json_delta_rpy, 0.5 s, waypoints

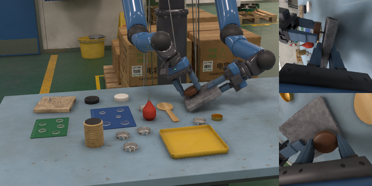R 553 61 863, -3 50 -87, -29 -83 -47, 59. L 570 144 867, 5 -86 -50, -3 50 -87, 23. Base. Camera 2040 -29 1372, -94 -7 -33, -6 100 -3

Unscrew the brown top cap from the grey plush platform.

{"right": {"position": {"x": 0.2, "y": -4.6, "z": 8.2}, "rotation": {"roll": 0.1, "pitch": -0.4, "yaw": 0.6}, "grip": 0.52}, "left": {"position": {"x": -0.2, "y": 0.0, "z": 0.2}, "rotation": {"roll": 0.0, "pitch": -0.2, "yaw": 0.0}, "grip": 0.00}, "base": {"forward": 0.1, "left": 0.0, "turn_left": 0.0}}
